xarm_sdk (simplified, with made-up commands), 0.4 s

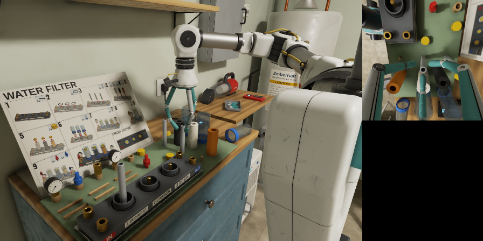R 475 -160 111, 0 0 -100, 92 -39 0, 33, tips 0 -23 199, 20 12 199, -20 12 199. Base. Camera -37 363 433, 66 -65 -38, -70 -71 2
arm.set_servo_cartesian([474.6, -160.3, 110.5, -179.9, 0.3, 67.1])
arm.set_gripper_position(162)
arm.move_thumb(0.0, -23.0, 199.1)
arm.move_index(19.7, 11.6, 199.3)
arm.move_middle(-19.9, 12.3, 198.9)
base.move(0.0, 0.0, 0.0)

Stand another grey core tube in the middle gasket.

arm.set_servo_cartesian([475.5, -160.3, 110.4, -179.9, 0.3, 67.1])
arm.set_gripper_position(86)
arm.move_thumb(0.0, -13.0, 199.1)
arm.move_index(10.7, 6.6, 199.3)
arm.move_middle(-11.9, 6.3, 198.9)
base.move(0.1, -0.1, 0.0)
